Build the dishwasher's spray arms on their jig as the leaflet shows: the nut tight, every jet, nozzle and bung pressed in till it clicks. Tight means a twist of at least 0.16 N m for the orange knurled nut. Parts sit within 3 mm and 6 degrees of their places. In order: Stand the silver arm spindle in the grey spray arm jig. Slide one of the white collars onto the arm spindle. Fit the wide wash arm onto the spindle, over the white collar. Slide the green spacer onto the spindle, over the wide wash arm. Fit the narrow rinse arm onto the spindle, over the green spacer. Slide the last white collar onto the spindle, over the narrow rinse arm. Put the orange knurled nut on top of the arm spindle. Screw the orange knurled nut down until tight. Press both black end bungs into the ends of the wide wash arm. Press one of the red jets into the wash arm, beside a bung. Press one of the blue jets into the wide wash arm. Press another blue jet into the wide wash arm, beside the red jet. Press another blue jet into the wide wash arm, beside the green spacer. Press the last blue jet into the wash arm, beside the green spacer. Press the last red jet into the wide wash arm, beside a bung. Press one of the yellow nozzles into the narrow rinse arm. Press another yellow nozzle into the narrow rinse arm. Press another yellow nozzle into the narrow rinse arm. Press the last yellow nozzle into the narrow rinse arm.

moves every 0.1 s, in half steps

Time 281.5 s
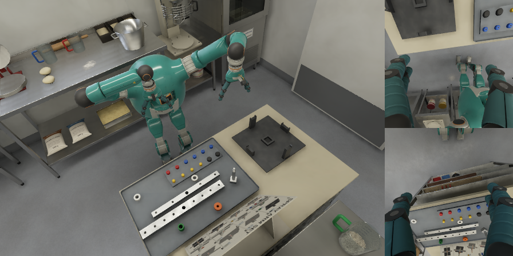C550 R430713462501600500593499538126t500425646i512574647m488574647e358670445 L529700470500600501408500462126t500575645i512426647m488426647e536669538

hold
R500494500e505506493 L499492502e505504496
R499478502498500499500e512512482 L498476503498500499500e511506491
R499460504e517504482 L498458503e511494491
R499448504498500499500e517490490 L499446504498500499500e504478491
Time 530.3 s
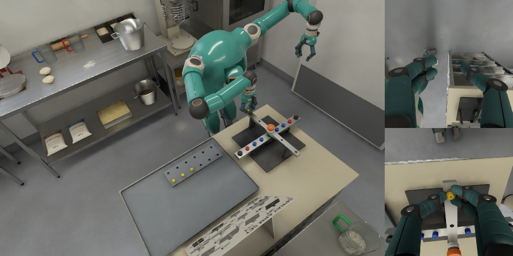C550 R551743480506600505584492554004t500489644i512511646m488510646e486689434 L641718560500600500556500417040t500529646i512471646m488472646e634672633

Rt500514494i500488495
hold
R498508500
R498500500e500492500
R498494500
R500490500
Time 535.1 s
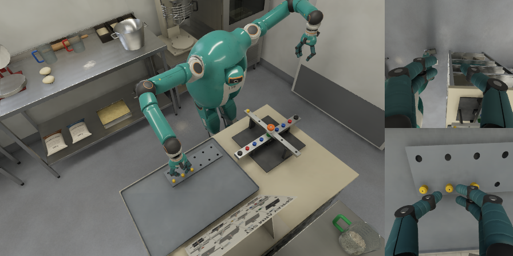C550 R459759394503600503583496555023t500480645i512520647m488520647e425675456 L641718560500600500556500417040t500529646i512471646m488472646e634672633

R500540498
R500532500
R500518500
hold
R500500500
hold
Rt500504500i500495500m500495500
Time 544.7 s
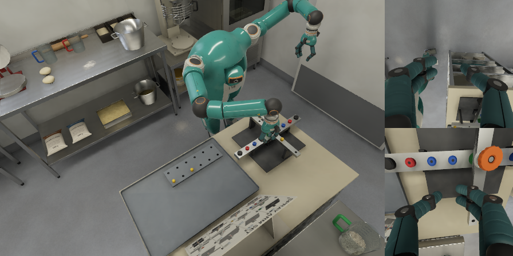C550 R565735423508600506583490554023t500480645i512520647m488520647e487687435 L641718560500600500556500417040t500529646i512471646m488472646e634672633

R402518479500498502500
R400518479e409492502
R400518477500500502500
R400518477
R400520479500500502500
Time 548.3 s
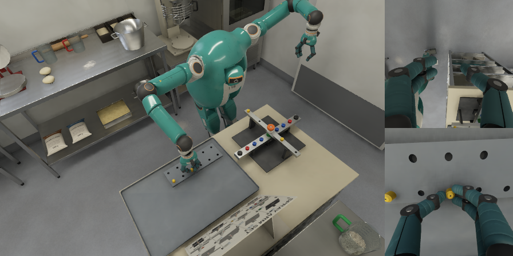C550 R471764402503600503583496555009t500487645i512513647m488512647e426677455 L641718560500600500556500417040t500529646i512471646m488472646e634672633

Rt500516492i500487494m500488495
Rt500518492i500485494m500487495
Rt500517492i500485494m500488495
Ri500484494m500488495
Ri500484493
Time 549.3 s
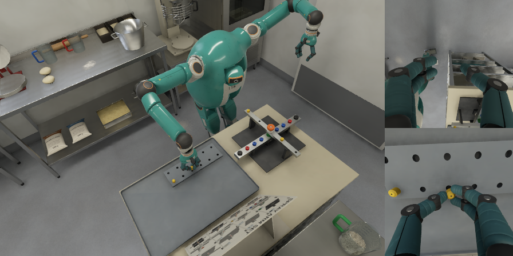C550 R471758402503600503583496555004t500490644i512511646m488510645e425675456 L641718560500600500556500417040t500529646i512471646m488472646e634672633

R564450538
R578462548
R584474551
R588478552
R588478552t500515493i500486494e528514473
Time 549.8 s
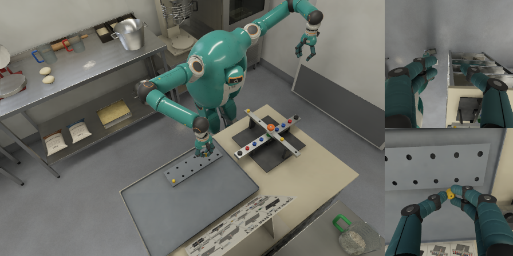C550 R492748415503600503583496555004t500490644i512511646m488510645e428676453 L641718560500600500556500417040t500529646i512471646m488472646e634672633

R586478553500500498500e536512470
R586476551e543516467
R586478551e549520464
R588480554
R588476552
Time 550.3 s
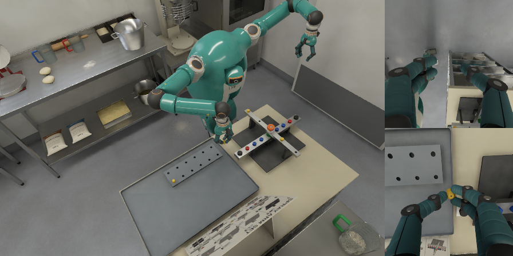C550 R516742430504600503583495555004t500490644i512511646m488510645e441680444 L641718560500600500556500417040t500529646i512471646m488472646e634672632

R586476551
R588478552
R588480554502502498500
R588478552e589504479
R586478551e593498486
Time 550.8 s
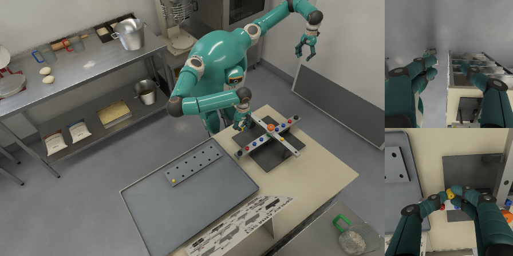C550 R540735444504600504584495554004t500490644i512511646m488510645e464684436 L641718560500600500556500417040t500529646i512471646m488472646e634672633

R586478553
R586482553
R586486551500500498500
R577496544
R545520528
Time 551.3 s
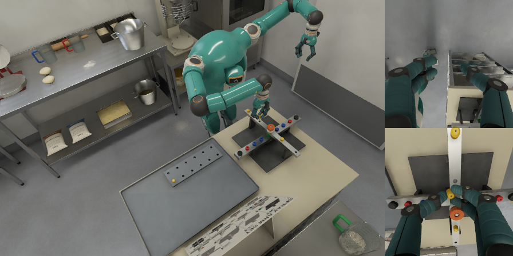C550 R563731458504600504584494554004t500490644i512511646m488510645e490685435 L642718560500600500556500417040t500529646i512471646m488472646e634672633

R513538510
R500530500
R498510498
hold
hold
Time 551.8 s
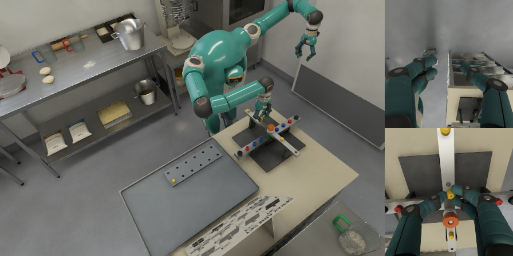C550 R565737460505600504584494554004t500490644i512511646m488510645e491688435 L641718560500600500556500417040t500529646i512471646m488472646e634672633

R495504505502500498500
R489510509
R491510507502500498500
R496508503
R500510502
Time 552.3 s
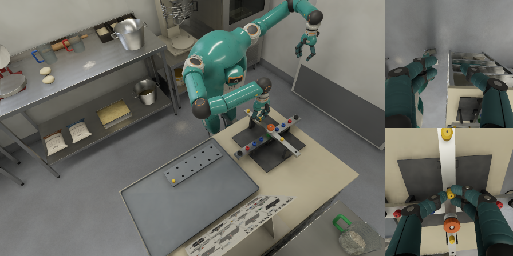C550 R564739461506600506584492554004t500490644i512511646m488510645e489689435 L641718560500600500556500417040t500529646i512471646m488472646e634672633

R500512500
R500510500
R500510500
hold
hold
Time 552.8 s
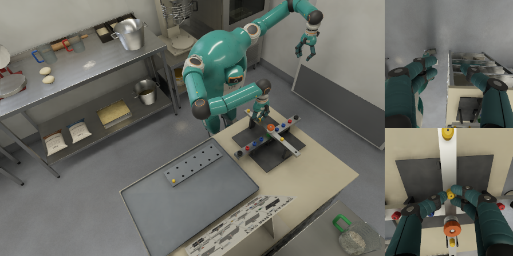C550 R564740461506600506584492554004t500490644i512511646m488510645e489690435 L641718560500600500556500417040t500529646i512471646m488472646e634672633

R500506500
Rt500514493i500485493
hold
hold
R500506500
R500512500
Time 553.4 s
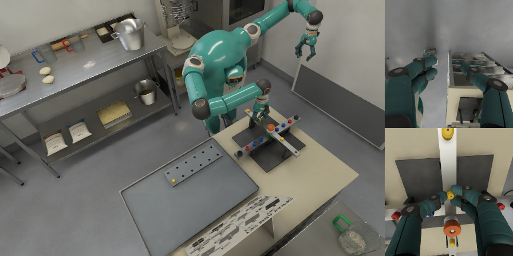C550 R564741461506600506584492554004t500490644i512511646m488510645e489690435 L641718560500600500556500417040t500529646i512471646m488472646e634672633

R500516500
R500518500t500515493i500485493
R500520500t500516492i500484493m500489496
R500520500t500517491i500483492e500502498
Rm500488495
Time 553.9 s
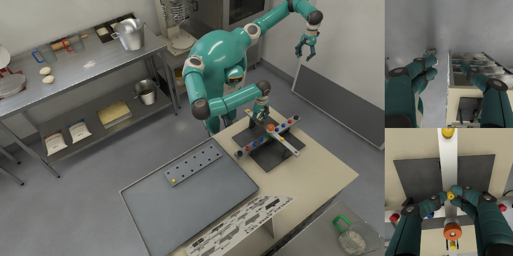C550 R564742461506600506584492554003t500490644i512511645m488509645e489691435 L641718560500600500556500417040t500529646i512471646m488472646e634672633

Rt500518491
Rm500488495
R500506500i500482492
R500498500
R500494500
R500490500
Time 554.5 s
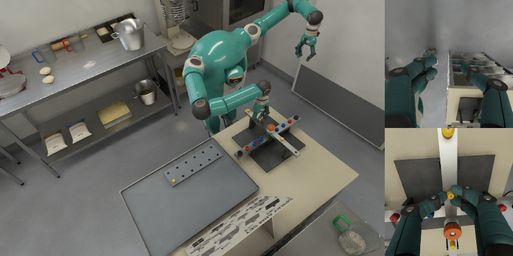C550 R564742461506600506584492554003t500490644i512511646m488509645e489690435 L642718560500600500556500417040t500529646i512471646m488472646e634672633

hold
hold
hold
R500500500t500509496i500491496m500494497
R500502500t500500499i500499500m500499500
R500502500t500499500i500501500m500502500
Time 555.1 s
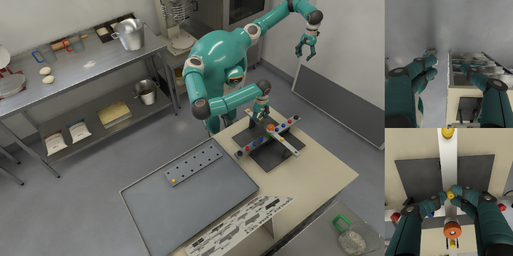C550 R564741461506600505584492554006t500488644i512512646m488510646e489690435 L641718560500600500556500417040t500529646i512471646m488472646e633672633

Rt500498500i500503500m500503500
Rt500497500i500504500m500504500
R498496500t500494500i500505500m500507500
R492472497t500494501i500506500m500508501
R481450490i500504500m500505501
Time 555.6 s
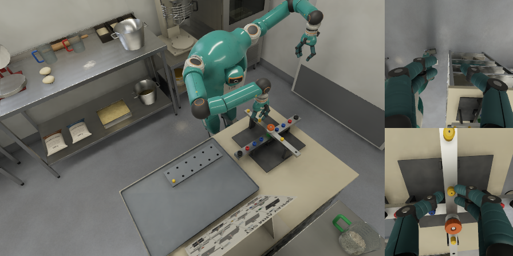C550 R562737460506600505584492554019t500482645i512518646m488518646e488689435 L641718560500600500556500417040t500529646i512471646m488472646e634672633

R453462470500502500500
R424490452500506502500
R408510444500506502500t500499500
R407516442500506502500
R409518442500506502500
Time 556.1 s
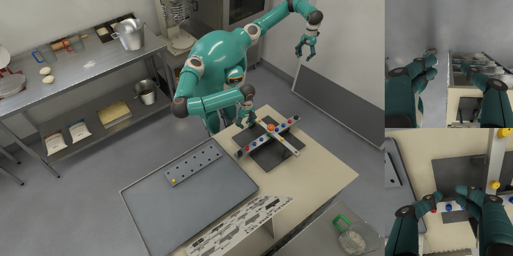C550 R541736447506600505586493550022t500480645i512519646m488519647e466686435 L641718560500600500556500417040t500529646i512471646m488472646e634672633

R410516444e404484524
R408516444500504502500e407478530
R408518444500506502500e415478535
R409518442500506502500
R409516442500506500500
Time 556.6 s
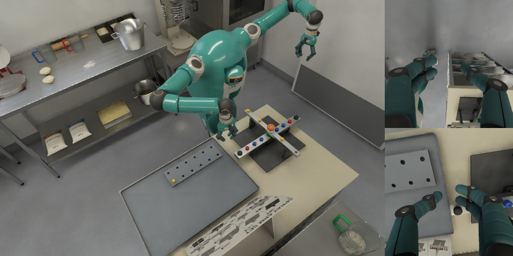C550 R516741430505600504589494546022t500480645i512519646m488519647e442680444 L641718560500600500556500417040t500529646i512471646m488472646e633671633

R410518444500506500500
R410516444498506502500
R409518442500506502500
R411518442500506502500
R411518442498506502500
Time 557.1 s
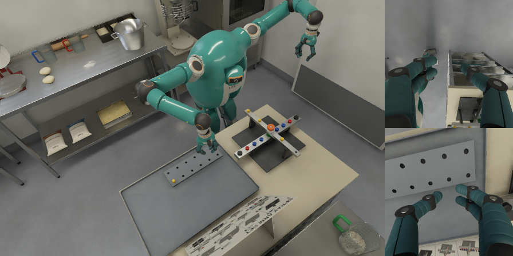C550 R491746414505600503591494541022t500480645i512519646m488519647e428674454 L641718560500600500556500417040t500529646i512471646m488472646e634672633

R408516444498506502500
R408516444500506500500
R410518444500506500500
R411518442498506502500
R411516442498506502500
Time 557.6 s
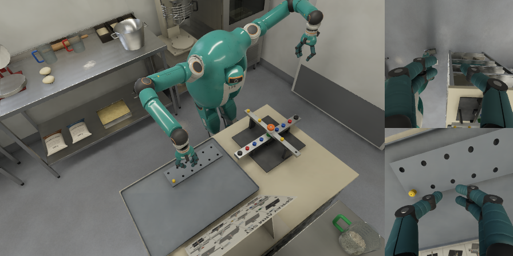C550 R466751398504600503593495535022t500480645i512519646m488519647e424672458 L641718560500600500556500417040t500529646i512471646m488472646e633672633

R411516442
R414518447498504502500
R433522459498506502500
R455522472
R480514485
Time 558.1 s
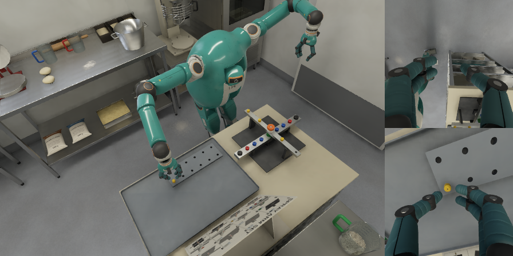C550 R448756387504600502595496532022t500480645i512519646m488519647e425676456 L641718560500600500556500417040t500529646i512471646m488472646e634672633

hold
R500500500
hold
R500502500
R500520498
R500538498
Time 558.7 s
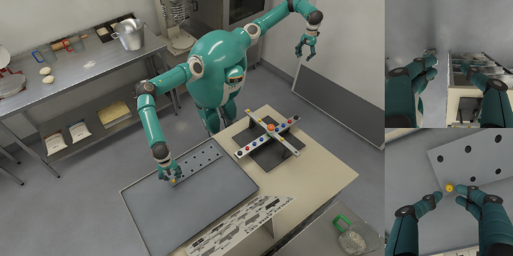C550 R447758387504600501595496532022t500480645i512519646m488519647e426677455 L641718560500600500556500417040t500529646i512471646m488472646e634672633

R500540498
R500530500
R500516500
hold
hold
Rt500503500i500497500m500495500
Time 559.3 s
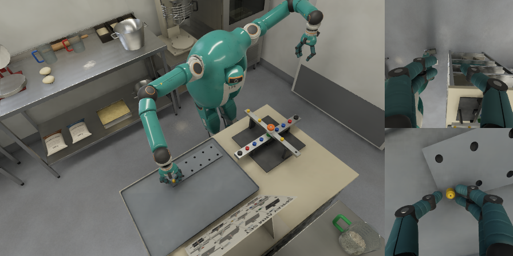C550 R447765386504600501595496532022t500480645i512519646m488519647e426680454 L641718560500600500556500417040t500529646i512471646m488472646e634672633

Rt500504500i500496500
R500500500t500504500i500496500m500495500
Rt500504500i500496500m500494500
Rt500504500i500496500
Rt500504500i500496500
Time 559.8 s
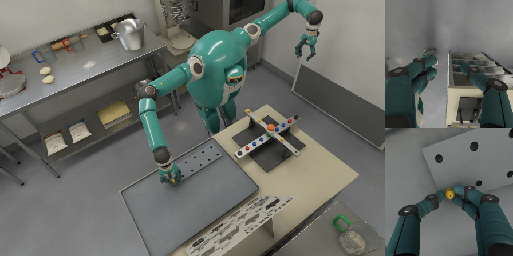C550 R447765386504600501595496532010t500486645i512514646m488512647e426680454 L641718560500600500556500417040t500529646i512471646m488472646e634672633

Rt500501500i500499500m500498499
Rt500509496i500493497m500492496
Rt500517492i500487495m500486494
Rt500518491i500486494m500486494
Ri500485494
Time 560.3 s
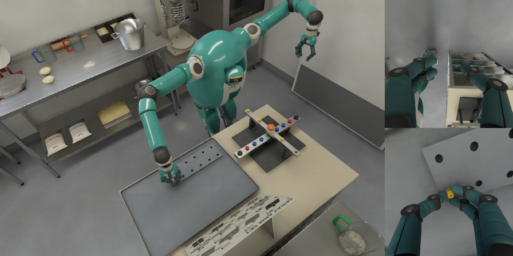C550 R447765386504600501595496532002t500490644i512513646m488506645e426680454 L641718560500600500556500417040t500529646i512471646m488472646e634672633

Ri500484493m500491496
Rt500514493i500484493m500498499
R500496500t500511495i500487495m500503502
R504470501m500503502
R512442502t500510496m500503502
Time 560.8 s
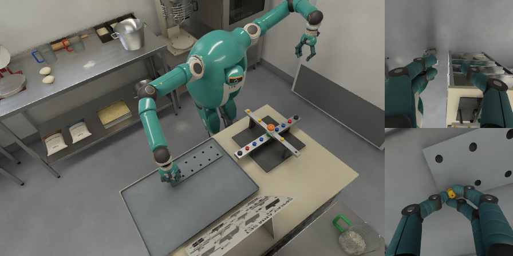C550 R448762387504600501595496532000t500491643i512514647m488502643e426679454 L641718560500600500556500417040t500529646i512471646m488472646e634672633

R544436502t500509496i500487495m500503502
R576448504t500508497m500504502
R596462502t500506497i500488495m500505502
R602472503t500505498i500489496m500506503e529506476
R604476503500502498500t500504498i500490496m500507503e534510470
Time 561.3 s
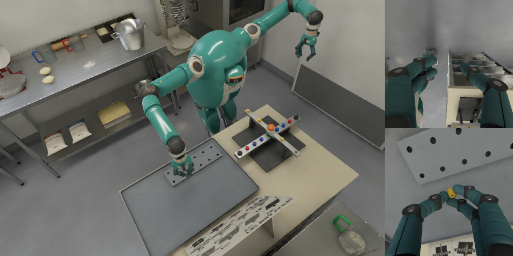C550 R468749387504600501595496532000t500491644i512515647m488502644e430678451 L641718560500600500556500417040t500529646i512471646m488472646e634672633

R606474504m500507503e541516467
R604476505t500503498i500490496m500507503
R606476504t500503499
R606476504
R604476503i500489496
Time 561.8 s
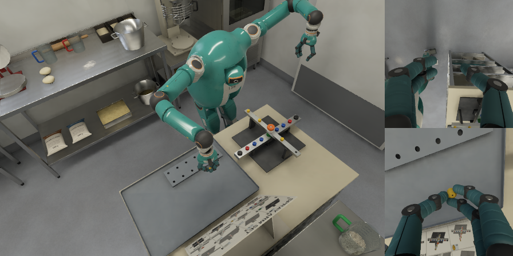C550 R497742389505600501595495531001t500491644i512515647m488503644e443683442 L641718560500600500556500417040t500529646i512471646m488472646e634672633

R604478503t500504498
R606476504500502498500t500503498i500490496
R606476506
R606476506t500502499i500491497e587498481
R604476503t500504499i500489496e595494486
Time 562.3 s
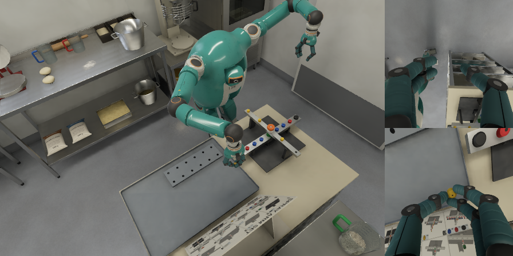C550 R526735390505600502595494530001t500491644i512515647m488503644e465685435 L641718560500600500556500417040t500529646i512471646m488472646e634672633

R604474503t500505498i500488495e598494492
R604478505
R600480505t500504498i500489495
R580490502i500490496
R554500503498502500500
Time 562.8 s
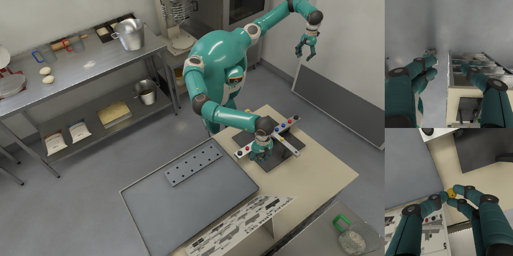C550 R553730391505600502595494530001t500491644i512515647m488503644e492684436 L642718560500600500556500417040t500529646i512471646m488472646e634672633

R524504501
R506502499500500498500i500489496
hold
R500500500
B500500501
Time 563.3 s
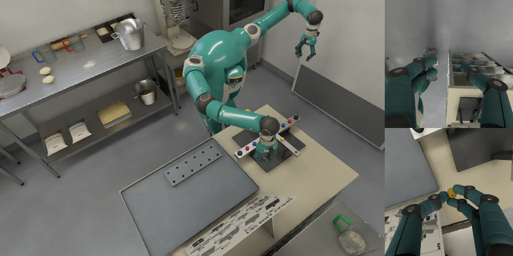C550 R556730391506600502595494530001t500491644i512515647m488503644e495684436 L641718560500600500556500417040t500529646i512471646m488472646e634672633

B500499510
B499498527
B499497544
B499497556
B499497560
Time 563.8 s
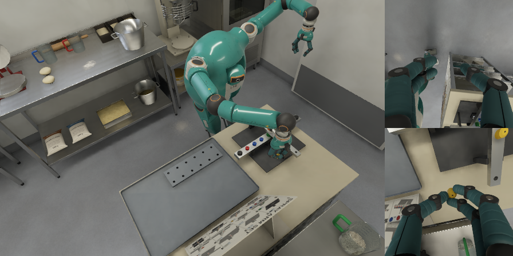C550 R575730397506600503591494541001t500491644i512515647m488503644e509684434 L640718574500600500565500424040t500529646i512471646m488472646e623672646

B499497557
B499497548
B499497533
B500499515
hold
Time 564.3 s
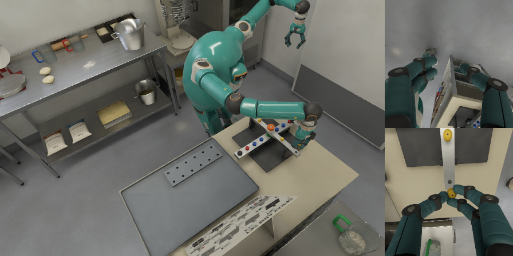C550 R598730408505600503584494555001t500491644i512515647m488503644e528684434 L635718593500600500576500435040t500529646i512471646m488472646e607672661

hold
hold
hold
R500514500
R502528501
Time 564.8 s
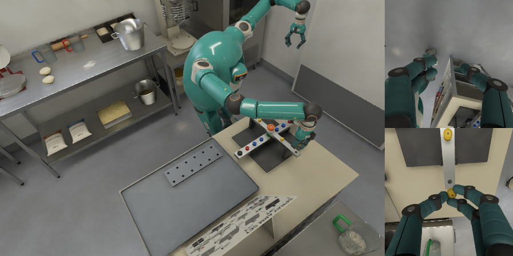C550 R598731407505600503584494554001t500491644i512515647m488503644e527685434 L635718592500600500576500435040t500529646i512471646m488472646e608672660

R502530501
R500524500
R500514500
hold
hold
hold
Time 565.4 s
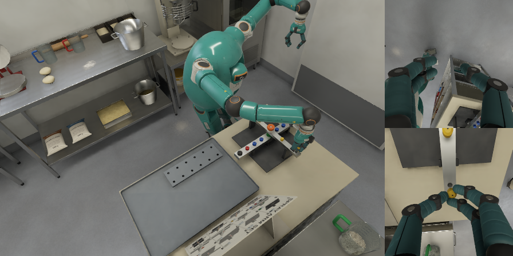C550 R599737407505600503584494554001t500491644i512515647m488503644e527687433 L635718592500600500576500435040t500529646i512471646m488472646e608672660

R497506503505500498500
R493510506509500493500
R492512503509500495500
R496510500
R500510500503500499500
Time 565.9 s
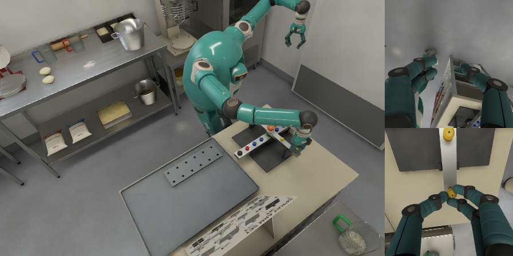C550 R597739408508599509584489554001t500491644i512515647m488503644e524689432 L635718592500600500576500435040t500529646i512471646m488472646e608672660

R502510501
R500510500
R500510500
hold
hold
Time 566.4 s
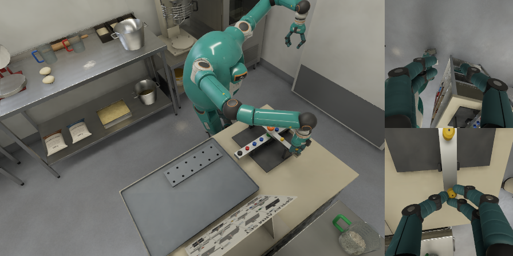C550 R598741408509599509583488554001t500491644i512515647m488503644e524690432 L635718592500600500576500435040t500529646i512471646m488472646e608672660

R500506500i500488495
Rt500504498m500506503
hold
Rt500505498i500488495
R500506500t500506498i500487495
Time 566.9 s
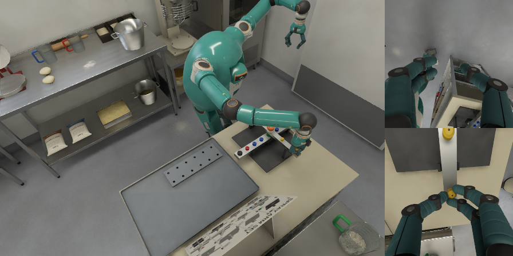C550 R598741408509599509583487554000t500491644i512514646m488502644e524690432 L635718592500600500576500435040t500529646i512471646m488472646e608672660

R500512500t500507497i500486494
R500516500
R498520499t500506498i500487495
R498520499
R500520500499500502500
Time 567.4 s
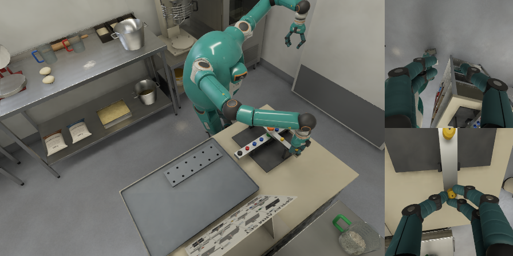C550 R598742408509599509583487554000t500491644i512514646m488503644e524691432 L635718593500600500576500435040t500529646i512471646m488472646e608672660

R500520500
hold
Rt500505498i500488496
R498506499t500504498
R498498499i500489496
R500494500
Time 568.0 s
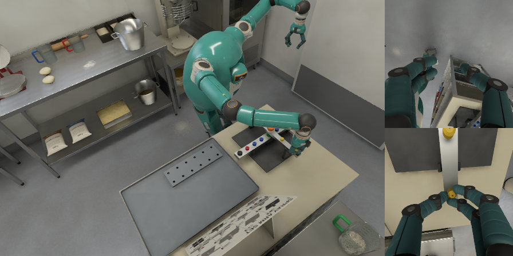C550 R598742408509599509583488554001t500491644i512515646m488503645e524691432 L635718592500600500576500435040t500529646i512471646m488472646e608672660

R500490500
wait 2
Rt500504499i500489496
Rt500503499
Ri500492497m500504501
R499502502t500501499i500497499m500501500
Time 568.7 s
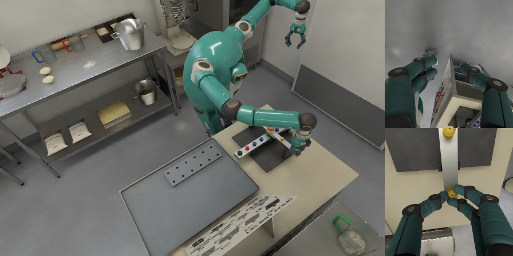C550 R598741408508599509583488554001t500491644i512515647m488503645e524691432 L635718592500600500576500435040t500529646i512471646m488472646e608672660

R499504502t500499500i500501500
Rt500498500i500502500m500503500
Rt500496500i500503500m500505501
R500502500t500495500i500504500m500506501
R500498500t500487501i500512500m500522502
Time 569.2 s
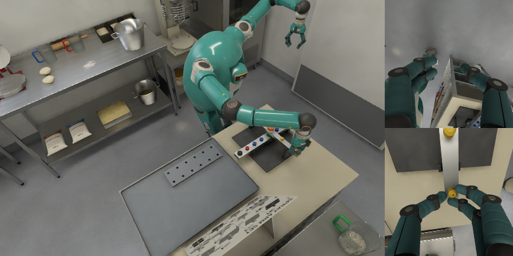C550 R598742408509599509584488554008t500487644i512519647m488505645e524691432 L635718592500600500576500435040t500529646i512471646m488472646e608672660

R500476500t500480501i500522499m500533501
R498450504i500517499m500535499
R489434511497500501500t500489500i500506499m500516499
R476432520497500503500t500495500i500498500m500502500e474462494
R460440533495500507500i500496500m500495501e458464487
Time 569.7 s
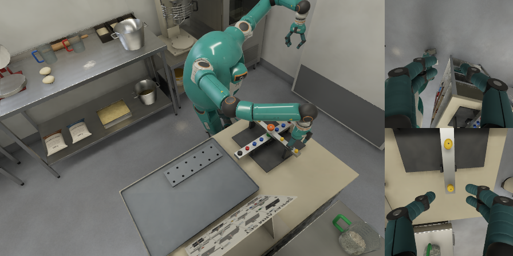C550 R595729411508599507583489554052t500467645i512536646m488537645e521684431 L635718592500600500576500435040t500529646i512471646m488472646e608672660

R449452544494500508500e448472484
R444460550492500508500
R445458548492500508500
R454468541495500507500
R468476530498500506500
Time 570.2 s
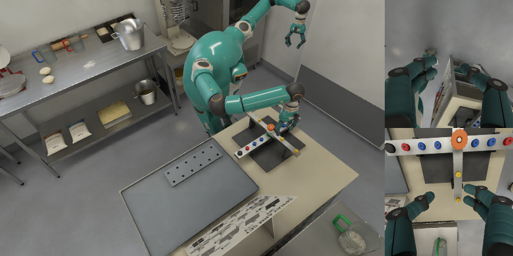C550 R581717423502600500584498554050t500466645i512533646m488533646e508678428 L635718592500600500576500435040t500529646i512471646m488472646e608672660

R483488515
R496496505
hold
R500500500
hold
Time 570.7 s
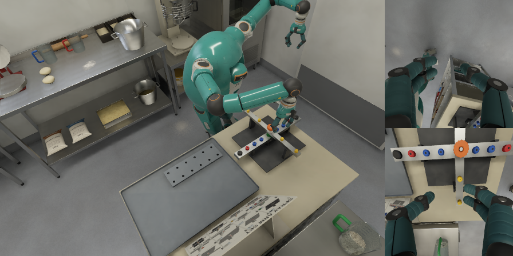C550 R579715425500600500584500554050t500466645i512533646m488533646e506677428 L635718592500600500576500435040t500529646i512471646m488472646e608672660

hold
hold
hold
hold
hold
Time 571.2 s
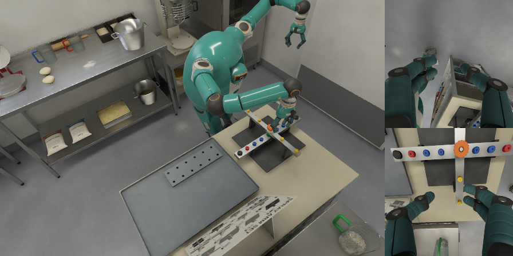C550 R579715425500600500584500554050t500466645i512533646m488533646e506677428 L635718592500600500576500435040t500529646i512471646m488472646e608672660

done
